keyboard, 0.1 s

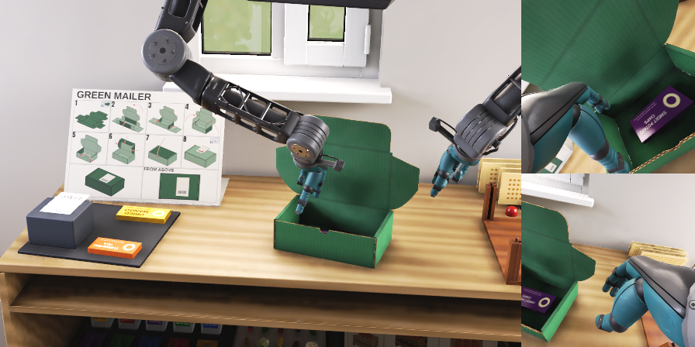R 383 662 1536, -34 93 15, 39 0 92, 40, tips 15 20 124, 24 74 125, 6 74 125, -10 40 66. L 113 750 1656, -21 97 9, -37 1 -93, 92, tips 15 8 124, 24 -98 127, 6 -101 125, -10 -40 66. Base. Camera 867, 0 38 92, 100 -1 0

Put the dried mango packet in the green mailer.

L> a27 r2 w9 q1
